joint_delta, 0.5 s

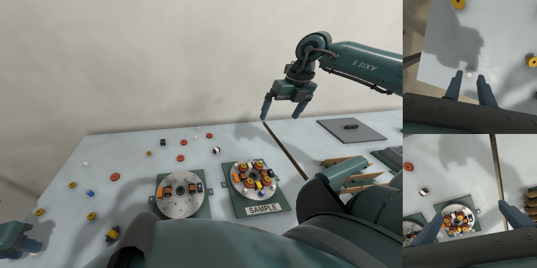R joints 142 81 -130 107 -80 98 -140, 380 -430 1023, 1 1 -100, -29 -96 -1, 110. L joints 89 89 -108 125 -101 74 -145, 315 377 841, 0 0 -100, -6 -100 0, 30. Torso joints 365. Base. Camera 107 -29 1299, 69 -26 -68, -35 -94 0

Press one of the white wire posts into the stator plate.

L475489485489477466507490 B500500500
